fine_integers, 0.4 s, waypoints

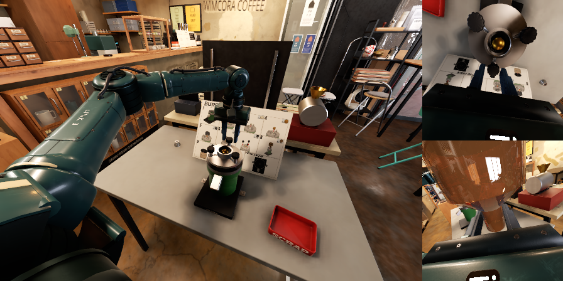R 553 -301 275, 41 91 1, 91 -41 0, 42. L 545 203 223, 0 0 -100, -10 100 0, 33. Base. Head 29 35. Camera 107 42 530, 72 39 -57, 48 -88 0
55276,-30123,27546,-15022,-9722,-15195,4174,54549,20328,22260,-1498,31357,74,3296,0,0,0,5008,6060

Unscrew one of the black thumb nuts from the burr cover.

55260,-30118,27622,-15010,-9719,-15208,3182,54549,20334,22181,-1802,31358,73,1496,-2,-1,0,4993,6048
